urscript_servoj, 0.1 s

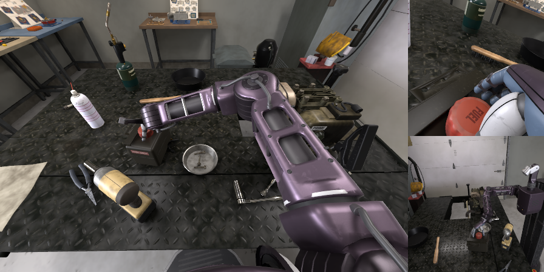R joints 96 9 -110 90 -132 52 -66, 566 131 141, 8 40 -91, 100 -5 6, 75, tips 13 -4 105, 18 83 105, 3 83 105, -10 84 102, -24 83 88. Torso joints 664. Base. Head -12 49. Camera 128 -17 558, 65 -13 -75, -20 -98 0
servoj([1.6749, 0.1585, -1.9136, 1.5723, -2.3116, 0.9142, -1.1603])
rq_move(18)
set_thumb([0.013, -0.004, 0.105])
set_index([0.018, 0.083, 0.105])
set_middle([0.003, 0.083, 0.105])
set_ring([-0.010, 0.084, 0.102])
set_little([-0.024, 0.083, 0.088])
set_torso([0.664])
set_base([0.000, 0.000, 0.0000])
set_head([-0.2012, 0.8486])

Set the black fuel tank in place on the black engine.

rq_move(46)
set_thumb([0.013, 0.001, 0.105])
set_index([0.018, 0.079, 0.105])
set_middle([0.003, 0.078, 0.105])
set_ring([-0.010, 0.079, 0.102])
set_little([-0.024, 0.083, 0.089])
